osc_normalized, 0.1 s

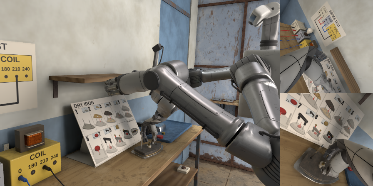R 502 238 60, 1 -3 -100, 99 -11 1, 32, tips 15 27 134, 26 75 135, 7 75 136, -11 43 71. L 412 514 391, 81 -59 -8, -54 -78 31, 104, tips 9 10 133, 25 -112 135, 6 -113 135, -11 -113 131. Base. Camera -141 1058 448, 65 -75 -13, -75 -66 3

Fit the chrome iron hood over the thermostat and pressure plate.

[-0.002, -0.002, 0.083, 0.000, 0.000, 0.000, 0.38, 0.000, 0.000, 0.000, 0.000, 0.000, 0.000, 0.000, 0.000, 0.000, 0.000, 0.000, 0.000, 0.000, 0.000, 0.000, 0.000, 0.000, 0.000, -1.00, 0.000, 0.000, 0.000, 0.000, 0.000, 0.000, 0.000, 0.000, 0.000, 0.000, 0.000, 0.000, 0.000, 0.000, 0.000]
